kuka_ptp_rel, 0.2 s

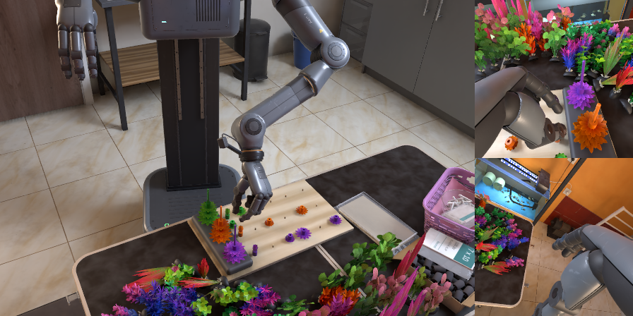R joints 68 98 -44 116 -91 74 -139, 500 -234 515, 0 0 -100, 100 0 0, 96, tips 17 -13 122, 29 106 123, 6 107 125, -18 107 121. L joints 31 43 -71 100 6 -59 127, 560 84 101, 16 -43 -89, -81 -57 13, 5, tips 17 -31 124, 25 -61 125, 6 -44 74, -13 -40 66. Torso joints 593. Camera 1417 -81 929, -79 14 -60, 15 99 3

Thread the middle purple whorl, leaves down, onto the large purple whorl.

R: PTP_REL {A1 -0.08, A2 0.13, A3 -0.01, A4 -0.01, A5 0.09, A6 -0.14, A7 -0.09}
L: PTP_REL {A1 -2.37, A2 5.89, A3 1.18, A4 0.74, A5 0.41, A6 5.45, A7 -0.68}
L: GRIP(5.4)
